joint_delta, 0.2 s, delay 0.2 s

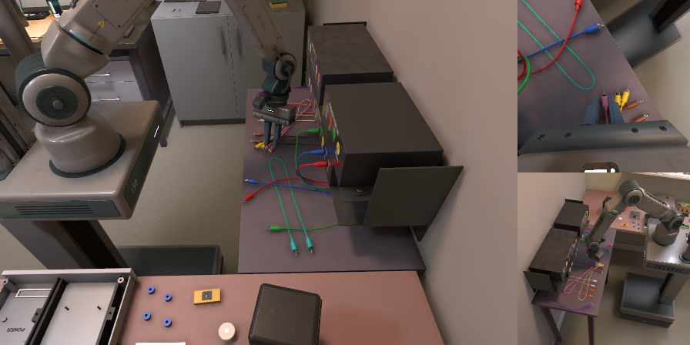R joints -32 49 -7 106 -4 37 -31, 478 182 836, -10 -20 -97, -89 46 0, 16. Torso joints 580. Base. Camera 476 -540 1427, -4 71 -70, 100 1 -4

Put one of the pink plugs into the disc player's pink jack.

R503520491523488471499500 B500500500
